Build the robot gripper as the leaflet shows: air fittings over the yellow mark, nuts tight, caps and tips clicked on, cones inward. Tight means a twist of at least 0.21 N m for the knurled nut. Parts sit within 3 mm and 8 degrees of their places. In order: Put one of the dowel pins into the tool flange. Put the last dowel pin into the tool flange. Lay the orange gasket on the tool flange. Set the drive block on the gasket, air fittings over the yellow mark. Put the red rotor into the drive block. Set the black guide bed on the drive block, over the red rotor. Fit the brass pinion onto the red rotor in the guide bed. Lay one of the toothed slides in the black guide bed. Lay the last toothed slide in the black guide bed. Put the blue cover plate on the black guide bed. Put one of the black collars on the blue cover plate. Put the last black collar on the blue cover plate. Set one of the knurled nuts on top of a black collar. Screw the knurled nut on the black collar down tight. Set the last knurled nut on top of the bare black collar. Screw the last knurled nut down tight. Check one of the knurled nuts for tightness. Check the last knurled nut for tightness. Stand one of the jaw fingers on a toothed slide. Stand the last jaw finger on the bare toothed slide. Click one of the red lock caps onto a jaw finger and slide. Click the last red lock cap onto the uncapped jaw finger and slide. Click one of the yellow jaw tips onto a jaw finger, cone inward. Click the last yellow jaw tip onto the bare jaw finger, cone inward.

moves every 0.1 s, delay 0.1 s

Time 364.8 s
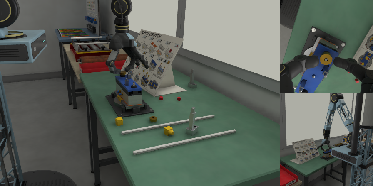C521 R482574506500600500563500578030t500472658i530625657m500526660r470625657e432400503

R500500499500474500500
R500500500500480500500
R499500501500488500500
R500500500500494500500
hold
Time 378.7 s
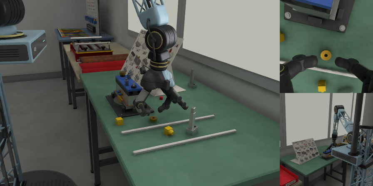C521 R515597449496600507586500551036t500469658i530622659m500529660r470624657e466427469

hold
hold
hold
R499500501
hold
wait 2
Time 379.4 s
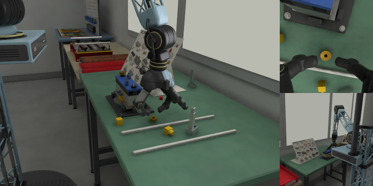C521 R514597449496600507586500551036t500469658i530622659m500529660r470624657e466427469

R500504500
R500508500
R501515499
R501519499
R500515499
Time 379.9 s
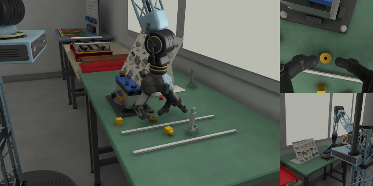C521 R515602449496600507586500551036t500469658i530622659m500529660r470624657e469431468

R500508499
hold
hold
hold
Rt500503500i500503498m500496500
Rt500505500m500494500
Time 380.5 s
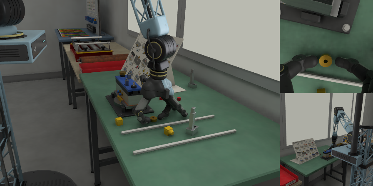C521 R515604449496600507586500551036t500469658i530622659m500529660r470624657e470432467

hold
Rt500504500m500494500
Rm500495500
Rt500500499m500498500
Ri500499501m500497498
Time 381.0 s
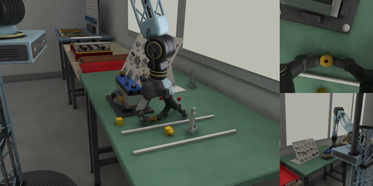C521 R515604449496600507586500551025t500474659i530624657m500522661r470624657e470432467

Rt500502498i500493506m500493496r500496504
Rt500505497m500491495r500491507
Ri500492506r500491507
Rt500506498i500492506m500491497r500492506
Ri500492506r500492506
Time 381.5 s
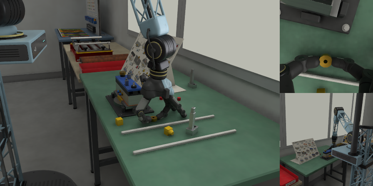C521 R515604449496600507586500551023t500474657i530618663m500520659r470619661e470432467

Rt500506498i500492505
R499499500i500492505m500491496r500492506
R499492500500500501500i500492505
R499483501500499501500i500492505r500492506e493489510
R498471502500498501500i500492505r500492505
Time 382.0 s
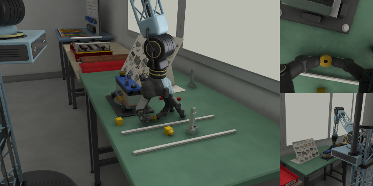C521 R515602449497600507586499551022t500475657i530606671m500520660r470612667e468429467

R497460504500497501500i500492504r500492505
R496452504500497501500
R496449504500496500500r500494503
R495449505500495500500i500497501
R493452506500493501500r500496502
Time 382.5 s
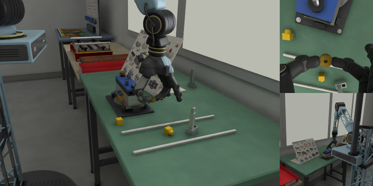C521 R513582451496600507583499555022t500475657i530597675m500520660r470603673e457417472

R489461512500489501500r500496502
R483475519499482501500
R476488525499475501500
R472497530500471501500r500497501e483488510
R473505529500472501500
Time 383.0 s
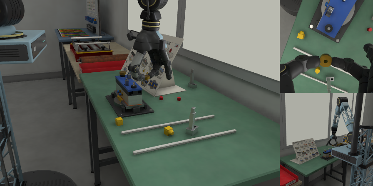C521 R504565460494600505561500579022t500475657i530594676m500520660r470597676e440403477

R477511524500476501500
R484512516501483501500
R491509509501491500500
R497505503
hold
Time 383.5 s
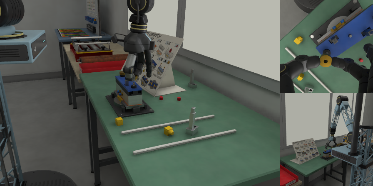C521 R495570469493600503533500594022t500475657i530594676m500520660r470595676e440403479

hold
hold
hold
R500501500500500501500
R501502500501500502500
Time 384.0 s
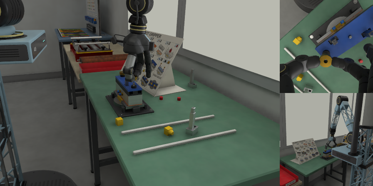C521 R495570469493600503534500594022t500475657i530594676m500520660r470595676e440403479

R501503500502500502500
R501503500502500502500
R501503500
R501504500
R500505500
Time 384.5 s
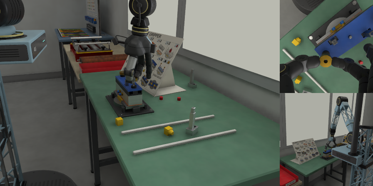C521 R496572469490599505533499594022t500475657i530594676m500520660r470595676e443405477

R499504500
R499504500
R500505500
R500505500
R500505500
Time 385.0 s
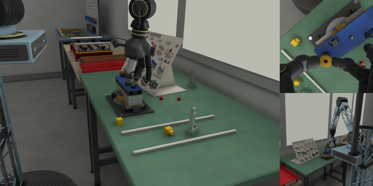C521 R496574469490599505534499594022t500475657i530594676m500520660r470595676e444406477

R500504500
R500500500
hold
hold
Rt500505499m500490495
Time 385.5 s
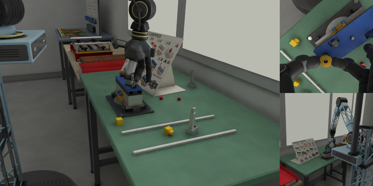C521 R496575469490599505534499594022t500475658i530594676m500520660r470595676e445406477

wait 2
R500500500500501500500
R500500500500508500500
R500500500500516500500
R500500499500520500500
R500500499500520500500
R500500500500520500500
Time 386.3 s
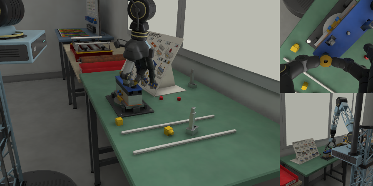C521 R496575469491599507557499582022t500475658i530594676m500520660r470595676e445406478

R500500500501519500500
R500500500501512500500
hold
hold
Rt500504498m500492496
Rt500501500m500497499
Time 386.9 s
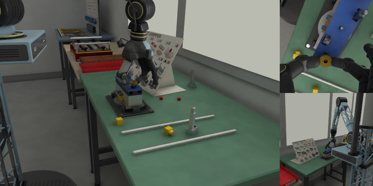C521 R496575469493599510571498571024t500474658i530594676m500521660r470595676e444406478

Rt500499500m500501500
hold
Rt500499500m500501500
Rt500499500
Rt500497500m500503500
Rt500495500m500504499
Rm500503500
Rt500499500i500513494m500503500r500512494
Rt500501500i500520489r500517491
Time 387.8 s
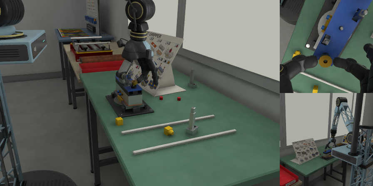C521 R496575469493599510570498571033t500469658i530598675m500525660r470597675e444406478

Ri500519489m500502500r500520488
R500500500499500499500i500514490r500516489
R500501500494500496500i500511491r500513490
R499501502490500493500i500505496r500508493
R494504508492500494500i500505496
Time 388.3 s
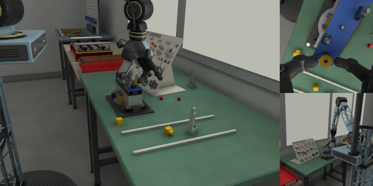C521 R496575469496600505571499571034t500470658i530618663m500527660r470621660e444405480

R489506510i500505496r500502498
R486505501i500504496
R486502494r500501499
R497500489
R510500486
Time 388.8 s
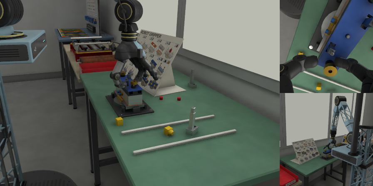C521 R490577470500600500571500571034t500470658i530624657m500527660r470624657e441404485

R518500481
R519500480m500496499
R521499495m500494498
R522500514
R507500523m500499500
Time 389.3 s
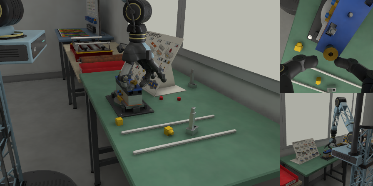C521 R500577465500600500571500571033t500470658i530625657m500527660r470624657e445406481

R489500520
R480499518m500501500e491494514
R481500519t500504499e491494514
R481501506t500506499e492494503
R481500488t500506498e493495491
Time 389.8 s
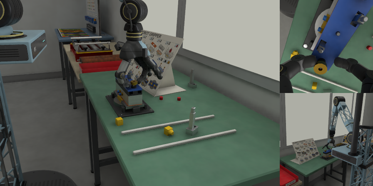C521 R493577474500600499570500571035t500469658i530625657m500527660r470624657e442405487

R492499479t500503499
R508500482t500501500
R518501481t500499500
R519500480m500495499
R521499495t500499500m500494499
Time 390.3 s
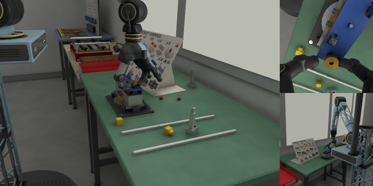C521 R496577465500600499570500571036t500471658i530625657m500531661r470624657e443405483

R521499515m500497499
R507500523
R489500520m500501500
R480500518
R481500520t500504499
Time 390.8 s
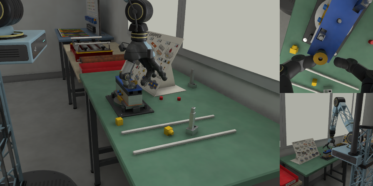C521 R497577471500600500571500571037t500466659i530625657m500526660r470624657e444406486

R481501506
R481500487t500506498
R492500479t500503499
R507500482t500501500
R517501481t500499500
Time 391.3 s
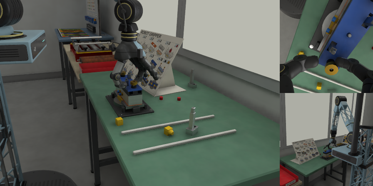C521 R492577468501600500570500571036t500472658i530625657m500531661r470624657e442404483

R519500479m500495499
R521500494
R521500515m500496499
R507500524m500499500
R489500520
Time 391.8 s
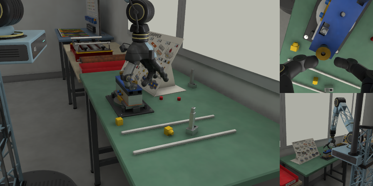C521 R501577468500600499571501571033t500470658i530625657m500526660r470624657e446407484

R480499518t500501500m500501500
R481500519t500504499
R481501506t500506499
R481500488t500506499e493495496
R492499479
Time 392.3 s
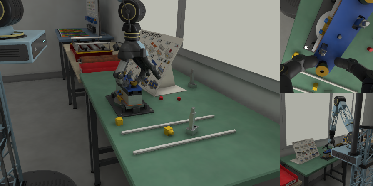C521 R491577471500600500571500571033t500471658i530625657m500527660r470624657e442404485

R507500482t500501500
R517501481t500499500
R519501480m500495499
R521499495m500494498
R521499515
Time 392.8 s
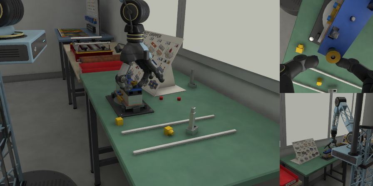C521 R497577463500600500571500571034t500471658i530625657m500528661r470624657e444406482

R507500523m500499500
R489500520m500501500
R480500519
R482500520
R481501506t500505498
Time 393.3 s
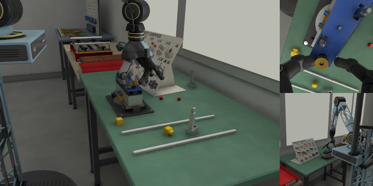C521 R496577472500600500571500571038t500466659i530625656m500527660r470624657e444406486

R481500487t500506498
R492500478
R508500481t500501500
R517501481
R518501480t500499500m500495499
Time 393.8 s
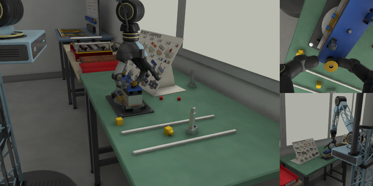C521 R494577466500600500570500571037t500472658i530625656m500531661r470624657e443405482

R521500495t500499500m500494499
R522500515m500495499
R507500524m500499500
R489500520
R480499518m500501500
